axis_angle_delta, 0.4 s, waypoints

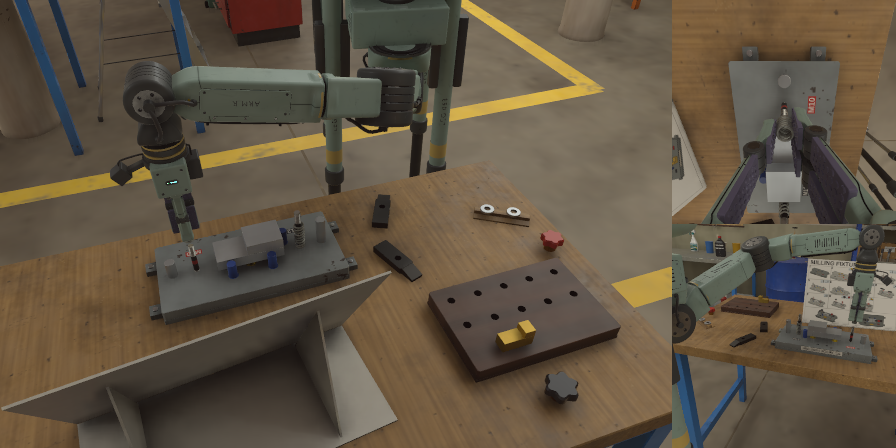R 635 -418 132, 0 0 -100, -97 -25 0, 16. Base. Camera 1359 -198 731, -76 3 -65, 6 100 -2

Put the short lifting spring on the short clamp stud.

position: 0.0 0.0 -2.2; rotation: -0.48 -0.17 -0.86 0.2; gripper: 0.8
base: 0.0 0.1 0.0
